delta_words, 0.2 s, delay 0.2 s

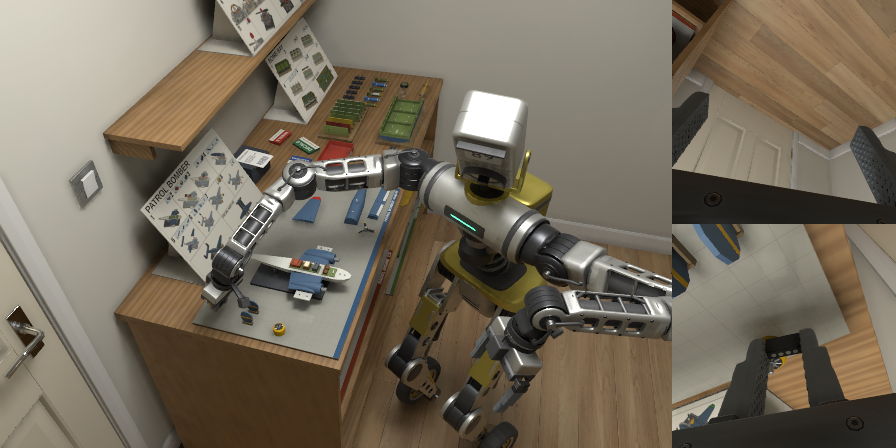R -354 1167 980, -29 94 18, -55 -1 -84, 25. L 264 957 600, -33 94 -6, 17 0 -98, 110. Base. Camera 1228, -2 67 74, 100 3 0

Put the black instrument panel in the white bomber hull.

R right 89 up 29 away 30 cw 47 tipright 1 close 25 L right 0
